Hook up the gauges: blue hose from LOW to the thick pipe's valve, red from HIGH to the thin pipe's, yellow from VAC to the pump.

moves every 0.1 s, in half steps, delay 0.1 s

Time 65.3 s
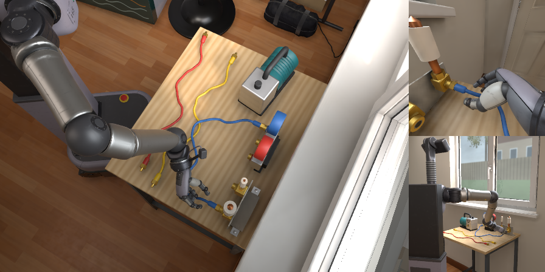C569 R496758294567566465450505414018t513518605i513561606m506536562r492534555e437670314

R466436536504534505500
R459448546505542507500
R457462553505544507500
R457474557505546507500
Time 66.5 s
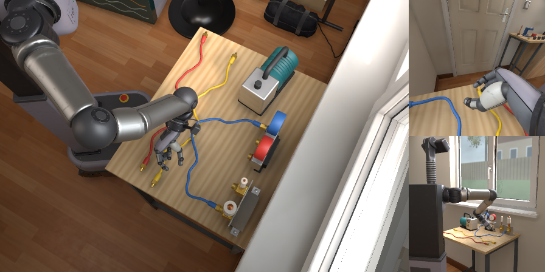C569 R475745317526575439406506467017t513519605i513560606m506537562r492534555e441668317

R456502560508546503500
R456502560509546501500
R455506558509546501500
R454512556509546501500
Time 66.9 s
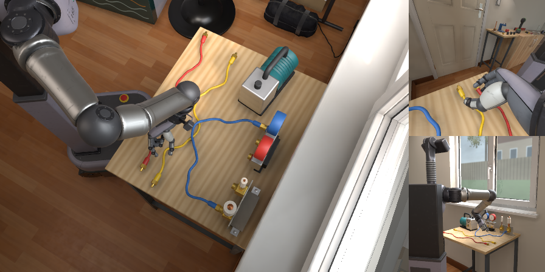C569 R466746328507578438400505496017t513519605i513560606m506537562r492534555e444669318

R455520552509548501500
R459532546508548499500
R465544535508546499500
R472556521508540499500
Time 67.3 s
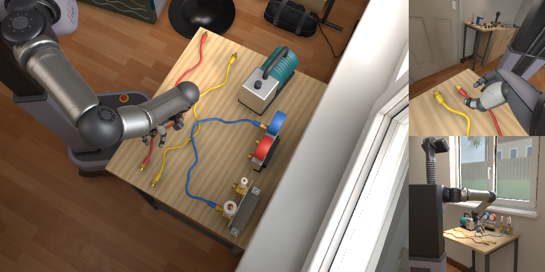C569 R459750336491581443403505523017t513519605i513560606m506537562r492534555e443671318

R482566508506532498500
R489558500506522498500
R495536498e496520502
R497514499502504499500
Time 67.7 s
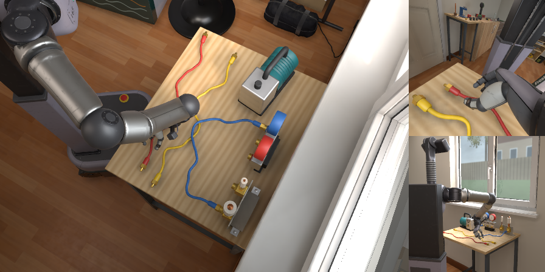C569 R455760338482583448409505540017t513519605i513560606m506537562r492534555e444675319

hold
hold
hold
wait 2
R493520490500504500500t500503499i500496499
